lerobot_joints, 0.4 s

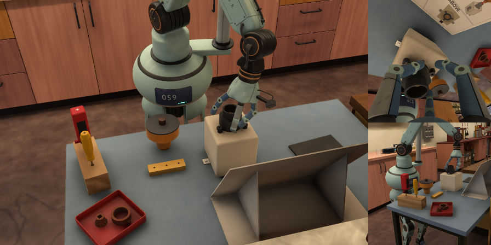R joints -29 23 104 -23 49 121, 429 179 183, 8 -21 -97, 23 -95 22, 67, tips 0 -21 147, 18 11 147, -71 41 147. Torso joints 261. Base. Camera 1325 11 886, -79 2 -61, 4 100 -3
{"j1.pos": -28.9, "j2.pos": 23.4, "j3.pos": 104.0, "j4.pos": -22.7, "j5.pos": 49.2, "j6.pos": 120.7, "grip.pos": 47, "thumb_x.pos": 0.0, "thumb_y.pos": -21.0, "thumb_z.pos": 146.7, "index_x.pos": 18.2, "index_y.pos": 10.7, "index_z.pos": 146.6, "middle_x.pos": -71.0, "middle_y.pos": 41.2, "middle_z.pos": 146.9, "t1.pos": 260.8, "forward.pos": 0.0, "left.pos": 0.0, "turn_left.pos": 0.0}

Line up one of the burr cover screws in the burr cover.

{"j1.pos": -27.7, "j2.pos": 23.1, "j3.pos": 105.7, "j4.pos": -23.2, "j5.pos": 47.6, "j6.pos": 120.3, "grip.pos": 47, "thumb_x.pos": 0.0, "thumb_y.pos": -20.9, "thumb_z.pos": 147.0, "index_x.pos": 18.0, "index_y.pos": 10.2, "index_z.pos": 146.6, "middle_x.pos": -70.9, "middle_y.pos": 41.2, "middle_z.pos": 146.9, "t1.pos": 260.8, "forward.pos": -0.1, "left.pos": 0.2, "turn_left.pos": 0.0}
